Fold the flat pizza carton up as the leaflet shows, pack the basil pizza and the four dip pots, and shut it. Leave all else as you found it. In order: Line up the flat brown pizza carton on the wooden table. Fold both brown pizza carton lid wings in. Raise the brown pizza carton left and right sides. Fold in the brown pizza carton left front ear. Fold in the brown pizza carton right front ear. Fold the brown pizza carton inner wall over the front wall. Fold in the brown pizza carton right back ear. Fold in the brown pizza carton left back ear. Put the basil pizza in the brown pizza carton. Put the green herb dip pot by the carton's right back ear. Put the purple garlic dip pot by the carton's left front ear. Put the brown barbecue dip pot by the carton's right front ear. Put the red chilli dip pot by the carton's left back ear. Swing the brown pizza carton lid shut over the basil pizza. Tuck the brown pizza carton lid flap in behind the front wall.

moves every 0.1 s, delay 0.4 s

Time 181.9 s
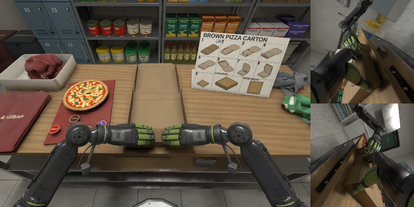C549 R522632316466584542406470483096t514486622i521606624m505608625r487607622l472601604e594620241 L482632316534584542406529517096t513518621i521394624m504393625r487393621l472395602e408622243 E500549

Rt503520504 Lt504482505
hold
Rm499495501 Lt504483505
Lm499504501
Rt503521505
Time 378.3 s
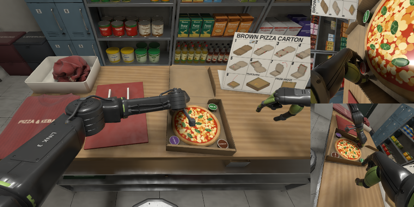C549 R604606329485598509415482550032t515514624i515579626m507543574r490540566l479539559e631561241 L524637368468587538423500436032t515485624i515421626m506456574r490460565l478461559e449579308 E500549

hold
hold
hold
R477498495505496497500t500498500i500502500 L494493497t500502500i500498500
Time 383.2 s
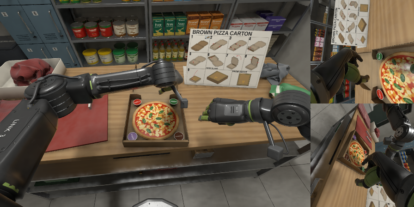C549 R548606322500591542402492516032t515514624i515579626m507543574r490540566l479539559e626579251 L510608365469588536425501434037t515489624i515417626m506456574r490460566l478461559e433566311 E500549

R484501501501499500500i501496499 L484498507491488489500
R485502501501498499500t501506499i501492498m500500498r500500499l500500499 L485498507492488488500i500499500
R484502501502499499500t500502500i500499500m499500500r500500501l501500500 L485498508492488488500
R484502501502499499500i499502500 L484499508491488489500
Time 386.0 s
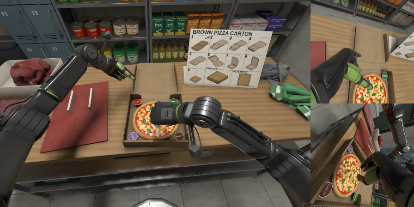C549 R503614329500585553400498505012t515527624i515566625m506544574r490540566l478539560e591605281 L471608386582555485520447418071t515512623i515396624m506456574r490460566l478461559e412581300 E500549

R485502501501498500500 L487501504491488489500
R486502501 L487501504492488489500
R486502501502499499500 L487500505492488488500
R486501501502499499500 L487500504491488488500
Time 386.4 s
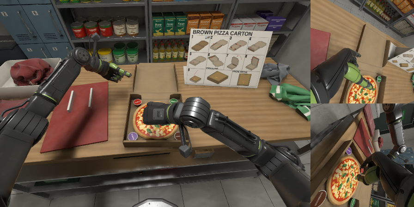C549 R497615330501584555400499503012t515527624i515566625m506544574r490540566l478539560e585606283 L465608389592538494523433429071t515512623i515396624m506456574r490460566l478461559e411583298 E500549

R486501501 L487500504491488488500
R486502502501499500500 L487500504491488489500
R487502501501499500500 L489500504492489490500
R492501500501499500500 L494500502495493493500
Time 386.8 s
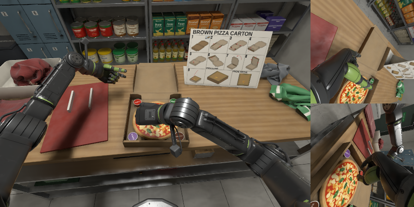C549 R490616331500583556400500501012t515527624i515566625m506544574r490540566l478539560e579607286 L460608392597522508522421443071t515512623i515396624m506456574r490460566l478461559e410586297 E500549

hold
hold
hold
hold
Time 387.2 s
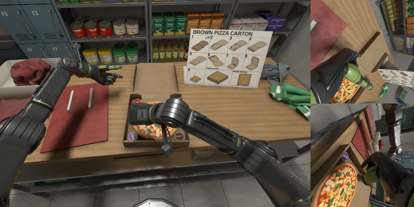C549 R485618331500582557400500500012t515527624i515566625m506544574r490540566l478539560e575607287 L455608394597509521518412456071t515512623i515396624m506456574r490460566l478461559e409587295 E500549

hold
R501499499
R503499499 L503498498
hold
L502498498
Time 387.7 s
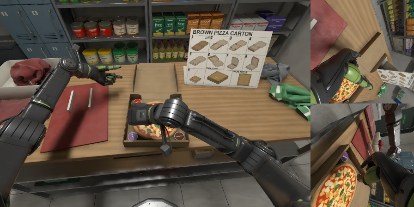C549 R485618331500582557400500500012t515527624i515566625m506544574r490540566l478539560e575607287 L455608394597509521517412456071t515512623i515396624m506456574r490460566l478461559e409587295 E500549

hold
hold
L501499499
hold
hold
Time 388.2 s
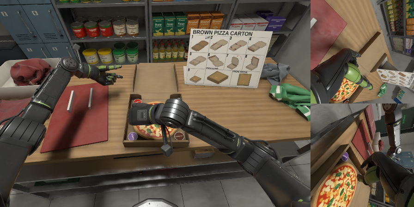C549 R486618331500582557400500500012t515527624i515566625m506544574r490540566l478539560e575607287 L455608394597509521517412456071t515512623i515396624m506456574r490460566l478461559e409587295 E500549

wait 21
R480502498 L504508499e502500501
R460505499 L507517499
R456508500 L507521499
R466510502 L506519499
R482513505 L507518498
R495515507 L508515498
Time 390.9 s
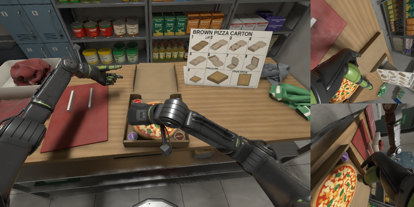C549 R480618331500582557400500500012t515527624i515566625m506544574r490540566l478539560e567608289 L456611394597509521518412456071t515512623i515396624m506456574r490460566l478461559e409588295 E500549

R502517509 L507515499
R502517509 L507515499
R501517509 L506516499
R500517508 L505514498
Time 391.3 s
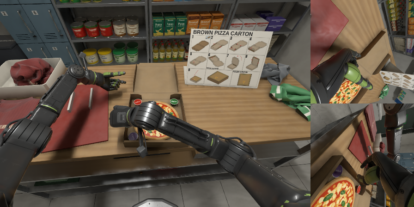C549 R468624333500582557400501500012t515527624i515566625m506544574r490540566l478539560e560609289 L459619394597509520517412455071t515512623i515396624m506456574r490460566l478461559e413591295 E500549

R501510505 L504508498
hold
hold
hold
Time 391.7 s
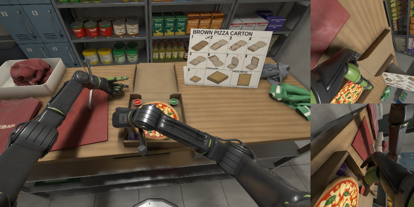C549 R468632338500582557400500500012t515527624i515566625m506544574r490540566l478539560e560610287 L461627394597509521517412456071t515512623i515396624m506456574r490460566l478461559e416593296 E500549

Rt500505500i500497500 L500498499
Ri500496500
Rt500505500
Rt500505500i500496500
R501499499t500504500i500496500
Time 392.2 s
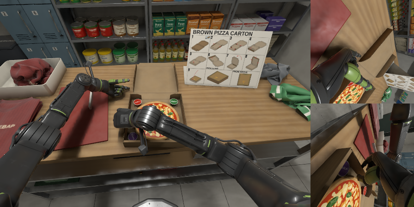C549 R468633339500582557400500500012t515528624i515566625m506544574r490540566l478539560e561610287 L462628394597509521517412455071t515512623i515396624m506456574r490460566l478461559e417593296 E500549

Rt500504500i500496500
Rt500504500i501496500
Rt500504500i501496500
Rt500505500i501495500
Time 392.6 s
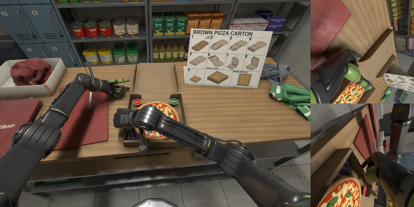C549 R468633339500582557400500500004t515534624i515561625m506543574r490540566l478539560e561610287 L462628394597509521517412455071t515512623i515396624m506456574r490460566l478461559e417593296 E500549

Rt500505500i500501500
Rt500502499i500497499
Rt501509496i502488496m500500498r500501498l501500498
Rt502519491i504478490m500500497r500500497
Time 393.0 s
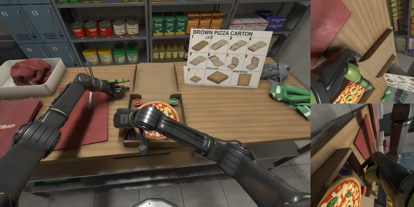C549 R468633339500582557400500500000t515539625i516558626m506543574r490540566l478539560e561610287 L462628394597509521517412455071t515512623i515396624m506456574r490460566l478461559e417593296 E500549

Rt503524488i505473487m500500497r500500497l501500497
Rm500500497r500500497
Rt503524488m500500497r500500497l501500497
R501495499m500500497r500500497
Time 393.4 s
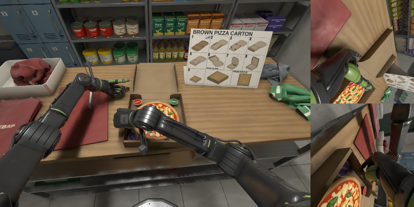C549 R468633339500582557400500500000t515542624i516556625m506543573r490540565l479539559e561610287 L462628394597509521517412455071t515512623i515396624m506456574r490460566l478461559e417593296 E500549

R502490499m500500497r500500497l500500498
R502485499m500500497r500500497l500500498
R502485499
R502485499m500500497r500501497l500501498
R502484499
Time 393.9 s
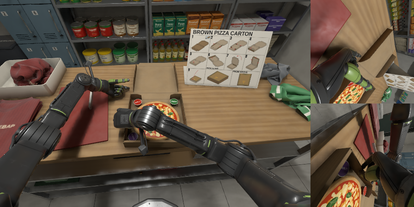C549 R468633339500582557400500500000t516543623i516555625m507544568r490540561l480539555e561610288 L462628394597509521517412455071t515512623i515396624m506456574r490460566l478461559e417593296 E500549

R502487498 L506498499
Rm500501498r499501499l500501499 L513498499
L518498498
R501498499 L519499498
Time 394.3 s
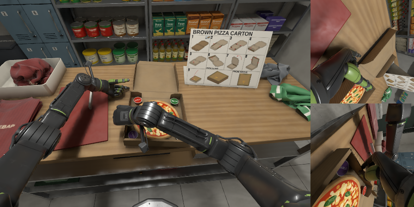C549 R469627339500582557400500500000t516543623i516555625m507544565r491540558l479540553e561608289 L462628394597509521517412455071t515512623i515396624m506456574r490460566l478461559e417593296 E500549

Rr500502499l500501499 L519499498
L518499498
R500502499 L513498497504501501500
R499509499 L506498495509502501500
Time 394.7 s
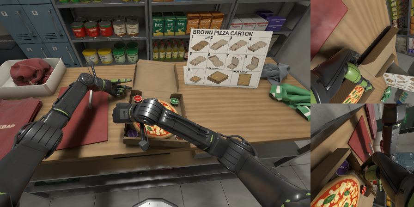C549 R469625338500582557400500500000t516543623i516555625m507545563r490541557l478541552e561608290 L467628394597509521517412455071t515512623i515396624m506456574r490460566l478461559e419594296 E500549

R499514499 L500498493512503500500
R499514498 L499497493513503500500
R500512498 L499494494513504501500
R501511499 L500490495513506501500i501499500
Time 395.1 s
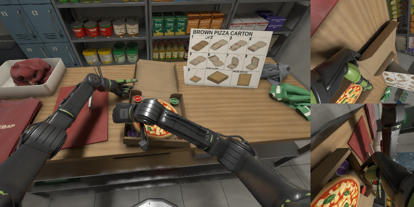C549 R469626339500582557400500500000t516543623i516555625m507545563r490543556l478542551e560608289 L473628393598509520518414452071t515512623i515395624m506456574r490460566l478461559e420597294 E500549

R501508499 L500483496513509503500
L499478497513511505500
L498473497514512506500i501502501
L499474494514512507500i501504501e492488505
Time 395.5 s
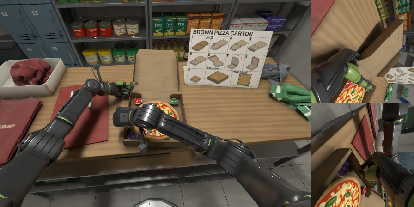C549 R468632339500582557400500500000t516543623i516555625m507545563r490543556l478542551e561610287 L472627391599506515515425436072t515512623i514394624m506456574r490460566l478461559e418600291 E500549

L500475491514511508500i502504502e489490502
L499476489514510509500i502505502e489494499
L499477487514510509500
L500477487514510509500i501505502
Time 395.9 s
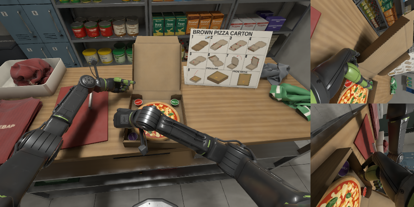C549 R468634339500582558400500500000t515543623i516554625m507545563r490543556l478542551e560610287 L471619389599512501508439421074t515513623i514391622m506456574r490460566l478461559e416597293 E500549

L500478485514510509500i501505502
L499479483514510510500
L499480480513509510500
L499481477513509510500
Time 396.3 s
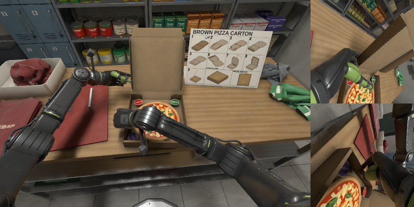C549 R468633339500582558400500500000t515543623i516554625m507545563r490543556l478542551e560610287 L470610385596526490502457410073t515512623i516393623m506456574r490460566l478461559e410594291 E500549

L499483475513510511500
L499483474513510511500i500501500
L499483474512509511500
L499483474512509511500
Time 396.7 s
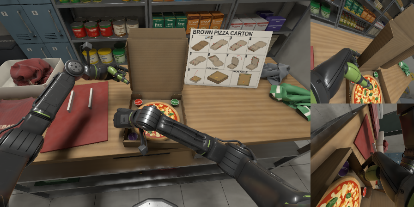C549 R468633339500582558400500500000t515543623i516554625m507545563r490543556l478542551e560610287 L470602377589542484494476403071t515512623i516396624m506456574r490460566l478461559e404593288 E500549

L499483473511509510500i500497499
L499484471508508509500i499495498
L499484469505507508500i499494498
L500484467503507507500i500495498
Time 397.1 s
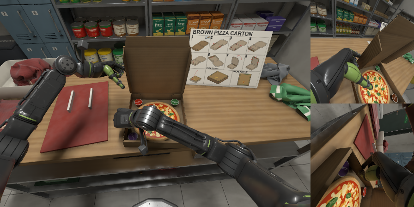C549 R468633339500582558400500500000t515543623i516554625m507545563r490543556l478542551e561610287 L468596367579559482483492402069t515512623i516400625m506456574r490460566l478461559e397590284 E500549

L500488474502505505500i500495498
hold
L501498497
hold
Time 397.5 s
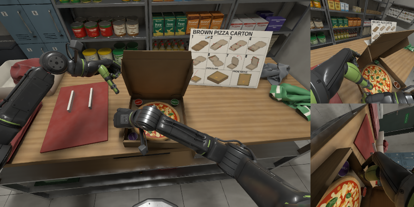C549 R468633339500582558400500500000t515543623i516554625m507545563r490543556l478542551e561610287 L467590354568571481473500404071t515512623i515395624m506456574r490460566l478461559e390587280 E500549

Rt503523489i505476488 Li501498499
Rt501512495i502488495
Rt500499500i500501500
Rt500498500i500502500
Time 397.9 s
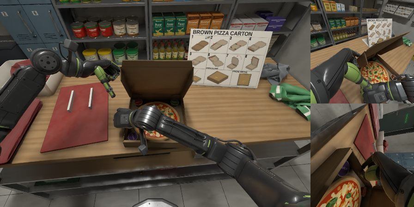C549 R468634339500582558400500500000t515543623i516554625m507545563r490543556l478542551e561610287 L467588350565573480470500405072t515512623i515394623m506456574r490460566l478461559e389586279 E500549

Rt500496500i499504500 Li500498499
Rt500488500i499511500m500499503r500498502l500499502
Rt500486500i499511500m500500504r500499504l500499503
Rt500490500i499507500m500499508r500497505l501498506 Li500497499
Rr500499506l501499503
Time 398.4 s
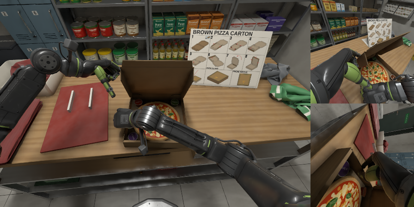C549 R468634339500582557400500500000t515540624i516557625m507545563r490543556l478542551e561610287 L467588350565573480470500405072t515512623i515395624m506456574r490460566l478461559e389586279 E500549

Rt500500501m499501504r500500504
Rt500500501m499500502r500500504l500500502
Rm500500502r500500502
Rm500499503r500500502 Li500502500
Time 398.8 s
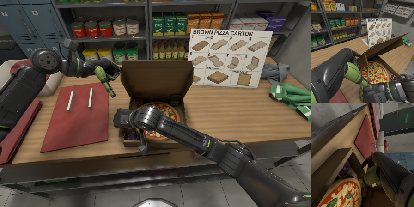C549 R468634339500582557400500500013t515527624i515567625m507544570r490540561l478540556e561611287 L467588350565573480470500405073t515512623i515393623m506456574r490460566l478461559e389586279 E500549

Rm500500502l500500502
R502492495m500500502r500500501 Li500502501
R502481489
R505475486500501500500l501499501
R509475485
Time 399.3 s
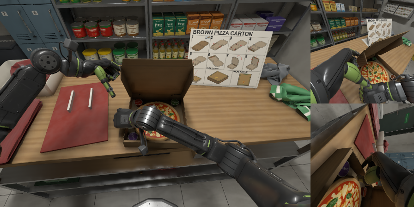C549 R468634339500582557400500500013t515527625i515567625m506543573r490540565l478540558e561611287 L467588350565573480470500405073t515512623i515393623m506456574r490460566l478461559e389586279 E500549

R520480488499502501500 Li500501500
R533485492497502501500
R544490494496503502500
R548491495496503502500e539499487
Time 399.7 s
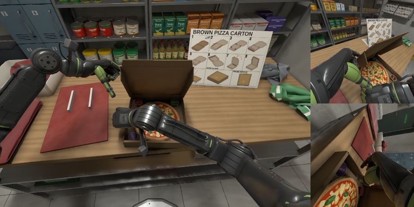C549 R470626335500582557400500501013t515527625i515567625m506543574r490540566l479539559e562610288 L467588350565573480470500405073t515512623i515393623m506456574r490460566l478461559e389586279 E500549

R550492496496503502500
R549493496496503502500
R537495497497503501500 Li500497498
R517497498 Li500496498
